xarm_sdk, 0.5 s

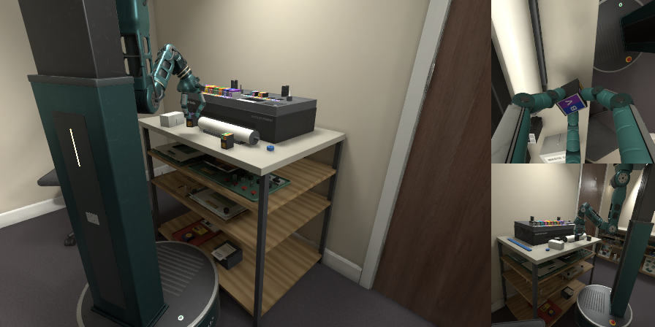R 338 -1 873, 0 0 -100, -62 79 0, 30, tips 0 -22 152, 19 11 151, -22 13 152. Base. Camera -582 -636 1107, 85 35 -38, 39 -92 2
arm.set_servo_cartesian([338.0, -1.1, 873.2, -179.9, -0.1, -141.8])
arm.set_gripper_position(172)
arm.move_thumb(0.0, -22.5, 152.0)
arm.move_index(19.4, 11.2, 151.2)
arm.move_middle(-21.7, 12.5, 152.0)
base.move(0.0, 0.0, 0.0)

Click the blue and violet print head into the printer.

arm.set_servo_cartesian([352.4, -21.8, 923.9, -176.9, 1.1, -140.7])
arm.set_gripper_position(85)
arm.move_thumb(0.0, -6.6, 145.0)
arm.move_index(2.5, 1.2, 143.2)
arm.move_middle(-2.5, -0.6, 141.0)
